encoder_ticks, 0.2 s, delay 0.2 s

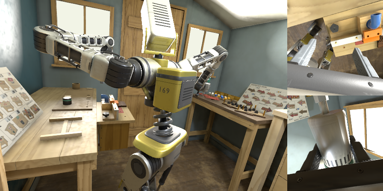R joints 47 136 -111 114 -18 -69 -26, 20 -765 1094, 4 -100 0, 100 4 0, 56. L joints 109 30 -85 115 111 -96 118, 337 68 1117, 1 0 -100, 51 -86 0, 78. Torso joints 446. Base. Camera -334 543 1251, 61 -76 -25, -76 -64 10
2581,3601,791,3346,1845,1260,1751,56,3285,2389,1086,3359,3308,955,3386,78,446,0,0,2048

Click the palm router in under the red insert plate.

2580,3600,795,3350,1849,1256,1746,46,3284,2394,1087,3362,3307,955,3384,78,446,3,0,2033
